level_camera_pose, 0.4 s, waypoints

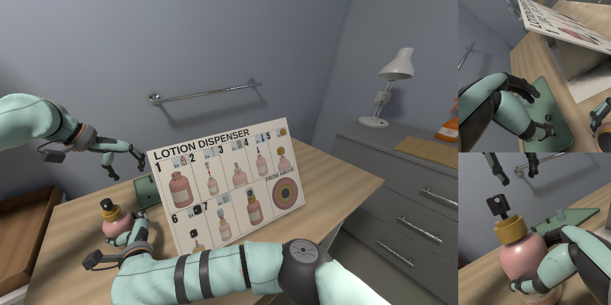R -302 400 264, -88 36 31, 32 -4 95, 59, tips 16 4 104, 16 76 105, 3 76 105. L -281 275 347, 0 100 -1, -74 -1 -67, 47, tips 12 -10 104, 20 -69 105, 5 -69 106. Base. Camera 463, -2 54 84, 100 3 0
R425600316412536531532496595059t500500500i500500500m500500500 L430569337500600499426499433047t500500500i500500500m500500500 B500500500

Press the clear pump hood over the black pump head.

R425600316412536531532496595044t502547486i500467494m501484497 L437577358500600500440500420047
